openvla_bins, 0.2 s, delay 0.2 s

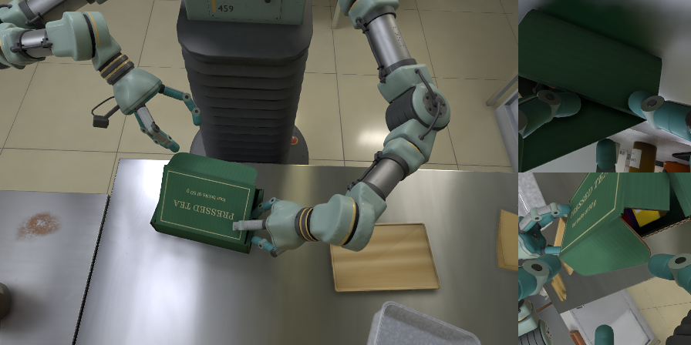R -165 -75 714, 59 71 39, -1 -48 88, 80, tips 0 -48 147, 41 24 147, -42 24 147. L -16 114 736, -66 14 74, 37 92 15, 46, tips 0 31 147, 26 -16 146, -28 -14 147. Base. Camera 789, 2 -45 -89

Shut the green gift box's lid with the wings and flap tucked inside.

163 134 124 128 128 129 144 128 128 128 128 128 128 128 128 128 128 128 128 128 128 128 56 128 128 128 128 128 128 128 128 128 128 128 128
